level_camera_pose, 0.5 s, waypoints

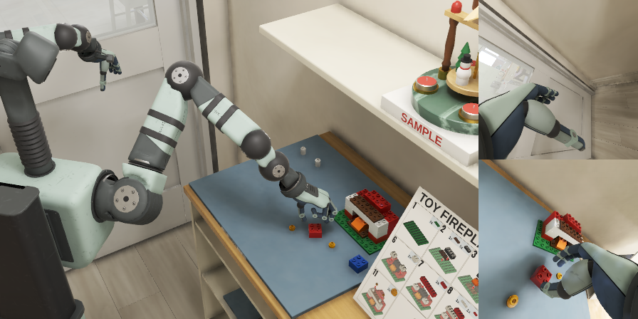R 136 999 1063, 1 100 1, 100 -1 -4, 42, tips 13 12 104, 20 67 105, 5 66 105, -8 34 55. L -418 829 1498, 0 100 0, -28 0 -96, 81, tips 13 10 103, 18 -89 104, 3 -89 105, -11 -90 102. Base. Camera 1063, -3 61 80, 100 5 0
R534750516501600501600499496042t500500500i500500500m500500500r500500500 L396707625500600500472500404081t500500500i500500500m500500500r500500500 B500500500

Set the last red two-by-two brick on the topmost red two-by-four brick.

R534757515502600501600498496042
